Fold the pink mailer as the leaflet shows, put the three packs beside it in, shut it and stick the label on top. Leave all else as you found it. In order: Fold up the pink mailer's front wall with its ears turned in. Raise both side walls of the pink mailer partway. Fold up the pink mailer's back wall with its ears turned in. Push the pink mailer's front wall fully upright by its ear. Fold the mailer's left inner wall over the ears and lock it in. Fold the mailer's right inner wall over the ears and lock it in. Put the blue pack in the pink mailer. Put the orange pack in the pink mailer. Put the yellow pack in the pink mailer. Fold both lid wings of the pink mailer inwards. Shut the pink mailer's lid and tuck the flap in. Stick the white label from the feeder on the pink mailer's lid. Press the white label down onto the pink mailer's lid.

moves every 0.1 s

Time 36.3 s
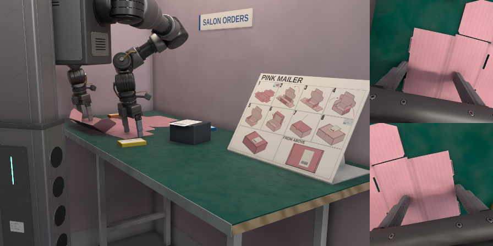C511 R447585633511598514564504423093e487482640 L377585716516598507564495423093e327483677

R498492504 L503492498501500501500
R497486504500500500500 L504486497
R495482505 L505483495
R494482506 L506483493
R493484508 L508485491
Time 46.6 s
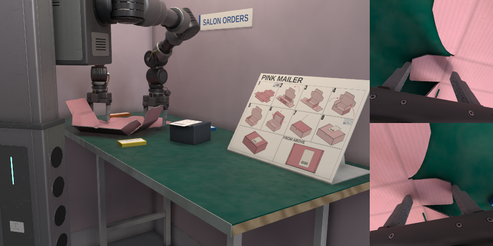C511 R466581670495600494593502464079e499474636 L398581696499600493594498465080e353481674

R493485502 L506485497
R501494499501500502500 L498495501499501498500
R510504496501500503500 L489505504498501497500
R512514496501500504500 L488514505498500496500
R506517498502500504500 L495517502499500496500
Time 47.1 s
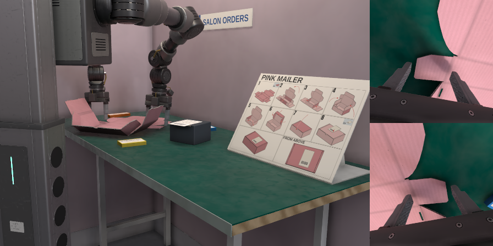C511 R468583669491599496593507464078e503473634 L396582697504599491593493464078e349481675

R496512501502500503500 L504512498499500497500
R489502504501500503500 L511502496499500497500
R488490504502500505500 L512490495498500495500
R490482503503500508500 L509481496497500492500
R487476505505499512500 L512477494496500488500
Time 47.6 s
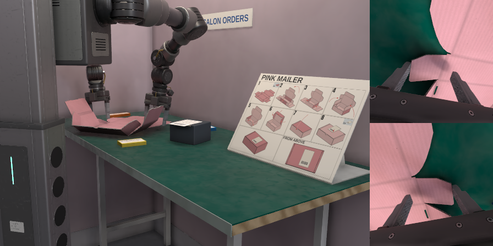C511 R465579671482598499592516464081e506474632 L399579696513598487592484465081e346481675

R483476506505499514500 L515477493495500487500
R481479507505500513500 L518481492495501487500e484493504
R484485506504500511477 L515485494496500489477e486495503
R494493502502500507500 L505493498497500494500
R502500499501500503460 L497499501499500497460
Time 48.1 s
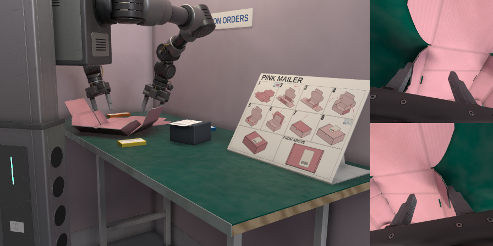C511 R459571673466594505588534466056e514472627 L404571694528594481588467466065e337478677

R505503497500500501472 L494503502500500499463
R506504497500500500465 L494504502500500500460
R507504497 L493504503500500500471
R507504497 L493504503
hold
